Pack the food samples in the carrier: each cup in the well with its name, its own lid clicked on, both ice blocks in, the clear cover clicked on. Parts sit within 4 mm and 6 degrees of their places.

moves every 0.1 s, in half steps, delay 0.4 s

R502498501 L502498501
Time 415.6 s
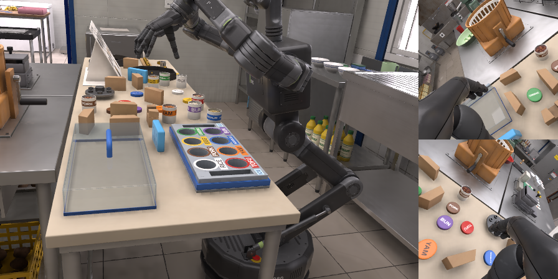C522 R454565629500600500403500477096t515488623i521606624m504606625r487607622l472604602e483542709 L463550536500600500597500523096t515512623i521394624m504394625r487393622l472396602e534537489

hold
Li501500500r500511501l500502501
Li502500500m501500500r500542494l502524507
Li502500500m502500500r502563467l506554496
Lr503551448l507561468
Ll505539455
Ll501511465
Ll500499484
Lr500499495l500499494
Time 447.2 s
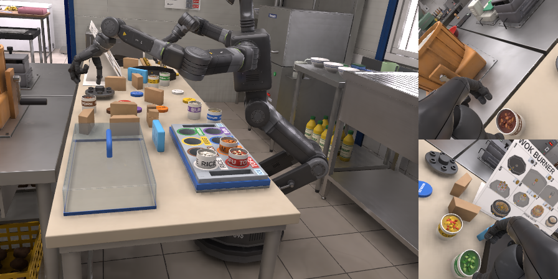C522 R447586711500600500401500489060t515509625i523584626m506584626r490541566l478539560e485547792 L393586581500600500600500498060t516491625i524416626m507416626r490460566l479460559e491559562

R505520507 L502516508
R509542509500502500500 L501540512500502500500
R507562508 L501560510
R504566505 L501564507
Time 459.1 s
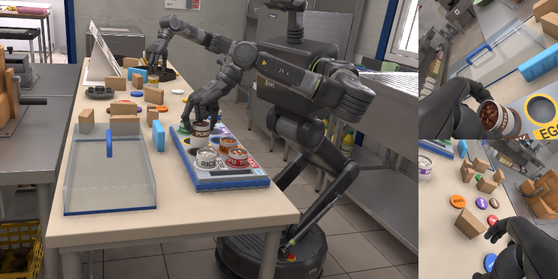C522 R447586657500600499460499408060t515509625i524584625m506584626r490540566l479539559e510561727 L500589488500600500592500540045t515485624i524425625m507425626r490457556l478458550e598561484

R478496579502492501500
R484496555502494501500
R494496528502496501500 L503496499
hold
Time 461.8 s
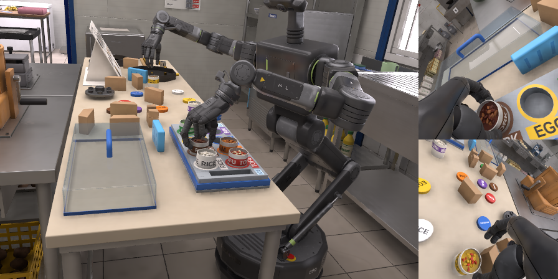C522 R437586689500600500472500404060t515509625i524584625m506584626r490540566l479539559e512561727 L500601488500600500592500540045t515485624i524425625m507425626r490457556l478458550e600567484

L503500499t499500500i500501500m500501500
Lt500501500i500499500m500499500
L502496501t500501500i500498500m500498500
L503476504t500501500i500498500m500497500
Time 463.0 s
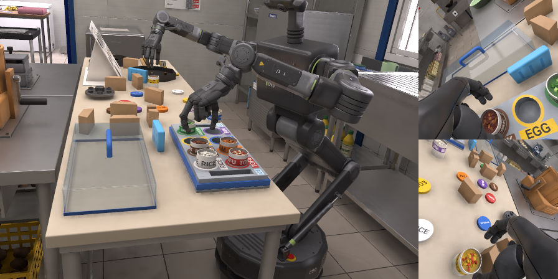C522 R437586689500600500472500404060t515509625i524584625m506584626r490540566l479539559e512561727 L499589496500600499593501538060t515492625i524416626m507416626r490459559l478459553e597562484

L494496608502506501500e444488524
L495498606502506501500r500500501l500500502
L494496604500506500500
L495496606
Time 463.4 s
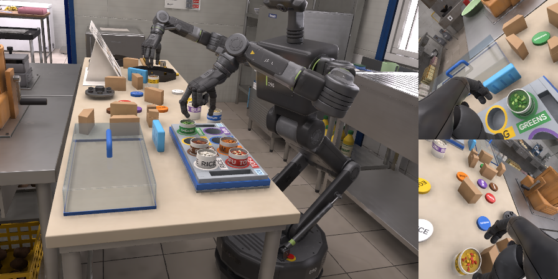C522 R437586689500600500472500404060t515509625i524584625m506584626r490540566l479539559e512561727 L497587518500600499594500534060t515491625i524416626m507415625r490459564l478460557e588559487

L494496608500504500500
L494496608500506500500e430484549
L494496608502506501500l501501500e431482556
L495496606501506498500
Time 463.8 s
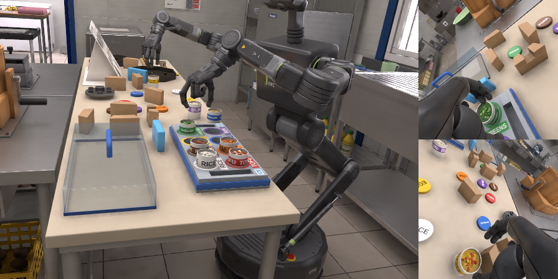C522 R437586689500600500472500404060t515509625i524584625m506584626r490540566l479539559e512561728 L496587541500600499595500531060t515491625i524416626m507415625r490459565l478460559e576557492

L495494606500506500500
L495496602500504500500
L496496591502504501500
L498496572502504501500
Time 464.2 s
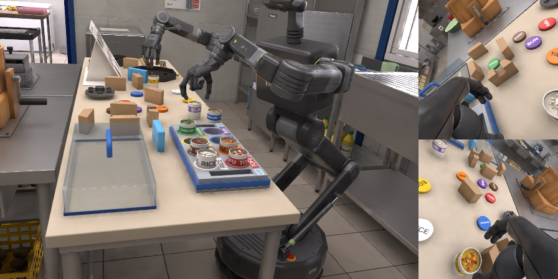C522 R437586689500600500472500404060t515509625i524584625m506584626r490540566l479539559e512561727 L494587564500600500596500527060t515491625i524416626m507415625r490459566l479461559e561554503

L500496550
L501498528
hold
hold
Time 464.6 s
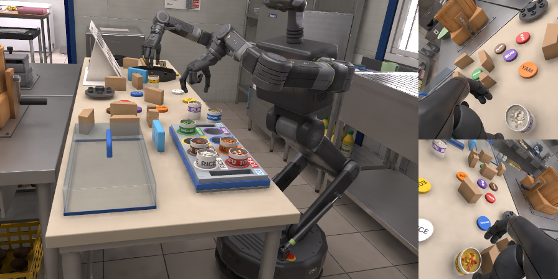C522 R437586689500600500472500404060t515509625i524584625m506584626r490540566l479539559e512561727 L492586584501600500597500524060t515491625i524416626m507415625r490459566l479461559e549552516

hold
hold
R503520499 L503520499
R504542497 L502542496e500520496
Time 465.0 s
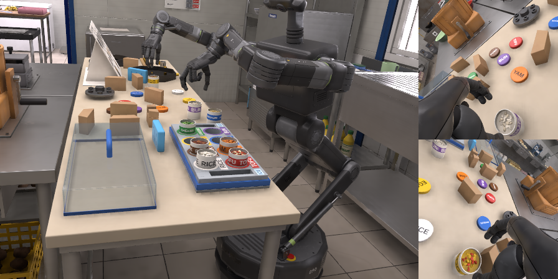C522 R437586689500600500472500404060t515509625i524584625m506584626r490540566l479539559e512561727 L492586589500600500597500523060t515491625i524416626m507415625r490459566l479461559e546552522

R504560497 L502562496e500528496
R504566497 L502564496
R504558500 L503558499
R503542499500500500500 L503542499
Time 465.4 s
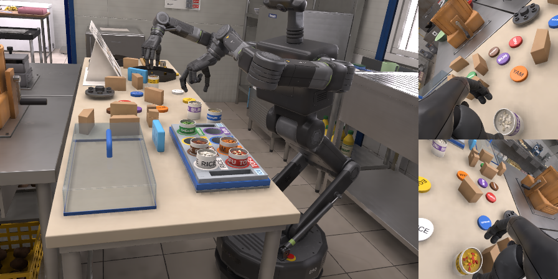C522 R437589689500600500472500404060t515509625i524584625m506584626r490540566l479539559e512561728 L492589589500600500597500523060t515491625i524416626m507415625r490459566l479461559e546553522

R502522501 L504522500
hold
R503496499
hold
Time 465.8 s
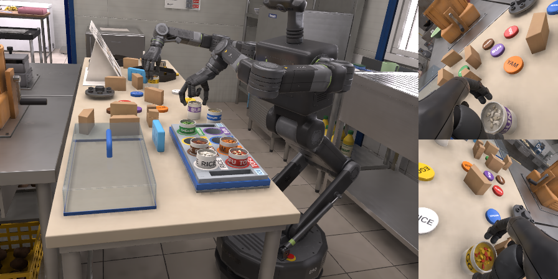C522 R437602689500600500472500404060t515509625i524584625m506584626r490540566l479539559e515561729 L492602589500600500597500523060t515491625i524416626m507415625r490459566l479461559e546559520

hold
R503498499t500505500i500495500m500495500 L501500498t500496500i500504500m500505500
hold
Ri500495500m500495500 Lt500496500i500505500m500505500
Rt500504500i500495500m500495500 Lt500496500i500505500m500505500
Rt500504500i500495500m500495500 Lt500496500i500505500m500505500
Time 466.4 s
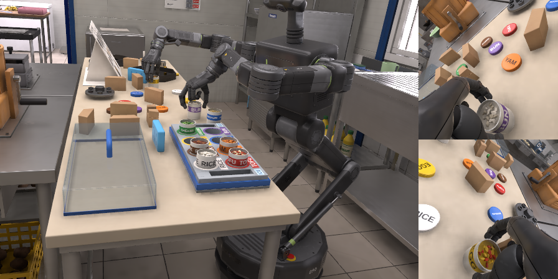C522 R437604689500600500472500404060t515509625i524584625m506584626r490540566l479539559e515561729 L492603589500600500597500523060t515491625i524416626m507415625r490459566l479461559e546561520

Ri500495500m500494500 Lt500501500i500505500m500505500
Ri500498499m500498499 Lt500500499i500501500m499500500
Rt500514498i499494499m500494498r500501498l500500498 Lt501489499i499504499m499504499r500500499l500499499
Rt501524495i499490498m500490496r500500497 Lt502478497i499508499m500507498r500500497l500500498
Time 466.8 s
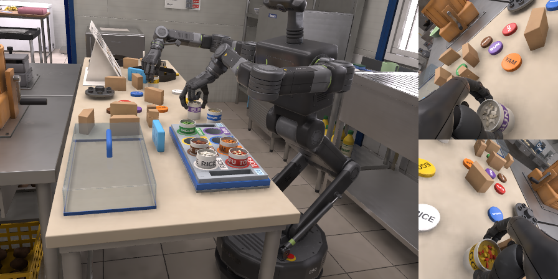C522 R437604689500600500472500404049t515514625i524578626m506579626r490540566l479539559e516561729 L492604589500600500597500523050t515487625i524421626m507421625r490459566l479461559e546561520

Rt502527494i499488498m500488496l501500497 Lt502473495i499512498m500512497l501500497
Rt502527494i499486498m499486497r500500497 Li499513498r500500497l501500497
R503492499r500500497l501501498e498508499 L502494501t501474494i499516497m500514496r500500497
R503470499l500500498 L502472501l500500498
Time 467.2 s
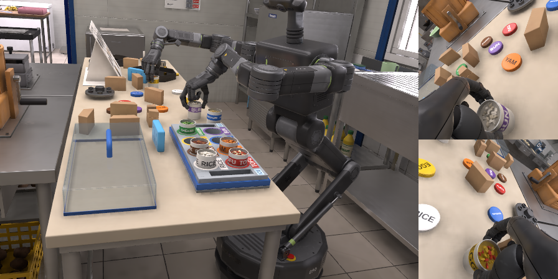C522 R437604689500600500472500404046t515515625i524576625m506576625r490540566l479539559e516561729 L492604588500600500597500523047t515486624i524424626m506424625r490459565l479461559e546561520

R503442499m500486496r500500497l500500498 L503442499r500500497l500500498
R503412495 L507412495l500500498e502446505
R508398486500502500500r500501497l500501498 L512396486
R517406457500504500500 L528406461500494500500t502473494i498514497r500499498l500499498e526430478
